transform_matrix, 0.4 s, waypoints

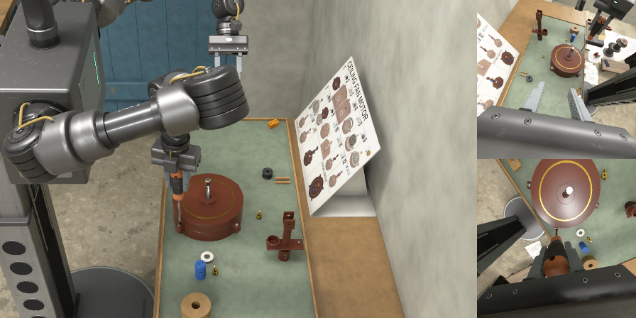R 330 -93 213, 0 -2 -100, 96 -29 1, 33. L 462 244 289, 1 -71 -71, -100 -1 0, 46. Base. Camera 405 -1148 1294, 5 73 -69, 100 -4 4
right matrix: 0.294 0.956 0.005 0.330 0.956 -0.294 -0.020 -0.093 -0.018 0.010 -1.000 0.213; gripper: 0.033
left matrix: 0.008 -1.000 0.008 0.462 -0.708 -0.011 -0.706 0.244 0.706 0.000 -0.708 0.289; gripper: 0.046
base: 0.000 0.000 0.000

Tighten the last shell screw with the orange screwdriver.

right matrix: 0.959 0.284 -0.010 0.329 0.284 -0.959 -0.006 -0.094 -0.011 0.003 -1.000 0.209; gripper: 0.000
left matrix: 0.005 -1.000 0.003 0.462 -0.708 -0.006 -0.706 0.243 0.706 0.001 -0.708 0.289
base: 0.000 0.000 0.001
